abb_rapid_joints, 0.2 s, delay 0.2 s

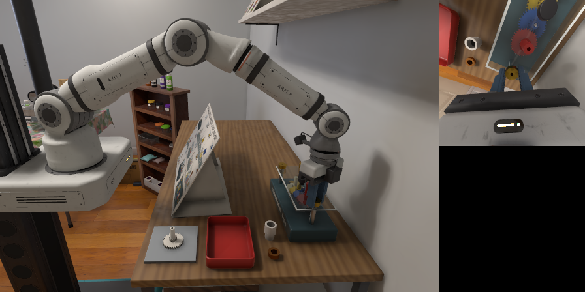R joints 11 59 64 0 58 -131, 740 -137 922, -1 1 -100, 87 49 0, 26. Torso joints 568. Base. Camera 459 -706 1324, 4 92 -39, 100 -4 1
MoveAbsJ [11.5,58.9,63.6,0.3,57.9,-131.2], vmax, fine, tool0;
g_MoveTo 26.2;
Set_torso [567.8];
Set_base [0.0,0.0,0.0];

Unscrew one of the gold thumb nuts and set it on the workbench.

MoveAbsJ [11.7,58.9,63.7,0.7,57.9,-169.4], vmax, fine, tool0;
g_MoveTo 0.3;
